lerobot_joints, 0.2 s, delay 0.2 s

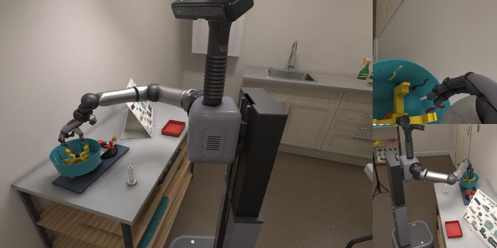R joints 84 43 98 85 -106 -58 19, 613 -103 184, 0 0 -100, 90 43 0, 42, tips 13 11 105, 20 64 105, 5 68 105, -9 33 55. Torso joints 792. Base. Camera 136 623 688, 0 -88 -47, -100 -1 3
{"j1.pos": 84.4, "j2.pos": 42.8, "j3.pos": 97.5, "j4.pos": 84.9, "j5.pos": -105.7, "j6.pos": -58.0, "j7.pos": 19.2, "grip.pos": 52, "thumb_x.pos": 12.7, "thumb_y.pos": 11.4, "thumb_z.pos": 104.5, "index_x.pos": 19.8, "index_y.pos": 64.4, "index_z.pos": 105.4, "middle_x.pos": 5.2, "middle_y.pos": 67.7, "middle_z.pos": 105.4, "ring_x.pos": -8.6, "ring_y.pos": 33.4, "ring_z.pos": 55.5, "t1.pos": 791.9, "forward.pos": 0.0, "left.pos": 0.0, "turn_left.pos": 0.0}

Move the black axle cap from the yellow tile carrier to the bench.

{"j1.pos": 84.3, "j2.pos": 42.8, "j3.pos": 97.5, "j4.pos": 84.9, "j5.pos": -105.8, "j6.pos": -57.9, "j7.pos": 19.2, "grip.pos": 30, "thumb_x.pos": 12.8, "thumb_y.pos": 20.5, "thumb_z.pos": 103.6, "index_x.pos": 19.8, "index_y.pos": 59.0, "index_z.pos": 104.9, "middle_x.pos": 5.2, "middle_y.pos": 60.7, "middle_z.pos": 104.4, "ring_x.pos": -8.6, "ring_y.pos": 33.4, "ring_z.pos": 55.4, "t1.pos": 791.9, "forward.pos": 0.0, "left.pos": -0.1, "turn_left.pos": 0.0}
